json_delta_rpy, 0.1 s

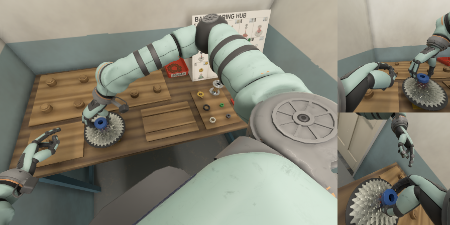R 429 -7 102, 0 -1 -100, 21 98 -1, 37, tips 13 14 105, 18 65 105, 3 64 106. L 388 111 137, 17 -69 -71, -98 -5 -18, 0, tips 27 -66 80, 24 -92 102, 4 -34 54. Base. Camera 93 -42 578, 41 -34 -84, -58 -81 5

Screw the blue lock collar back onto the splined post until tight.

{"right": {"position": {"x": 0.3, "y": 0.0, "z": -0.9}, "rotation": {"roll": -0.3, "pitch": -0.4, "yaw": -10.5}, "grip": 0.28}}
